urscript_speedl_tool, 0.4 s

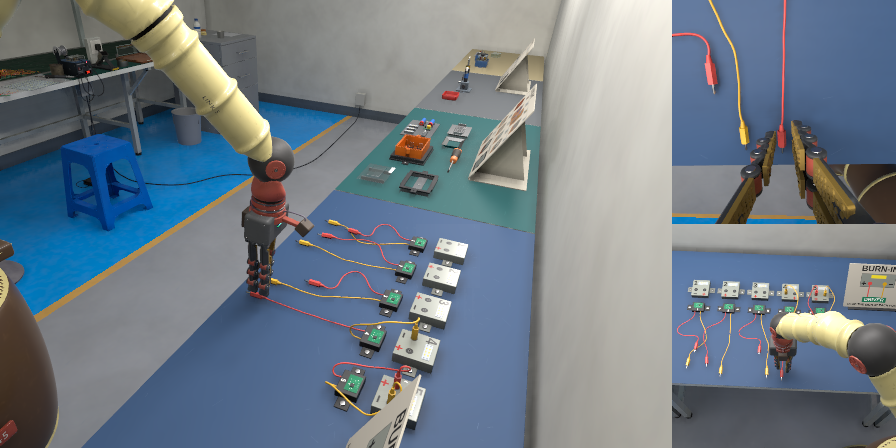R -126 587 764, -9 99 4, -35 0 -94, 20. Base. Camera 639, 2 50 87, 100 -5 0

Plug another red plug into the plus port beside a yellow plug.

speedl(in_tool([-0.005, -0.006, 0.039, -0.02, 0.00, 0.05]), a=5)
rq_move(216)
set_base([0.000, 0.000, 0.000])
